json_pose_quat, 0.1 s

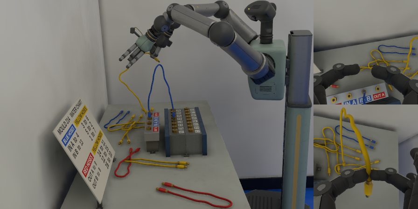R 664 40 364, 60 1 -80, 38 -88 28, 0, tips 0 -5 129, 23 78 145, 0 13 128, -23 78 145. L 672 336 402, 70 -1 -71, 0 -100 1, 16, tips 0 18 129, 23 -102 129, 0 -16 131, -23 -101 131. Base. Camera 43 2005 726, 28 -91 -30, -96 -28 -5
{"right": {"position": [0.664, 0.040, 0.364], "rotation": [0.073, 0.920, 0.229, 0.310], "gripper": 0.000, "thumb": [0.000, -0.005, 0.129], "index": [0.023, 0.078, 0.145], "middle": [0.000, 0.013, 0.128], "ring": [-0.023, 0.078, 0.145]}, "left": {"position": [0.672, 0.336, 0.402], "rotation": [0.004, 0.925, 0.000, 0.381], "gripper": 0.016, "thumb": [0.000, 0.018, 0.129], "index": [0.023, -0.102, 0.129], "middle": [0.000, -0.016, 0.131], "ring": [-0.023, -0.101, 0.131]}, "base": [0.000, 0.000, 0.000]}

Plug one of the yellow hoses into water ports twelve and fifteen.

{"right": {"position": [0.666, 0.043, 0.410], "rotation": [0.074, 0.916, 0.212, 0.333], "thumb": [0.000, 0.012, 0.115], "middle": [0.000, -0.011, 0.112]}, "left": {"position": [0.672, 0.337, 0.402], "gripper": 0.017, "index": [0.023, -0.103, 0.129], "middle": [0.000, -0.017, 0.131], "ring": [-0.023, -0.103, 0.129]}}
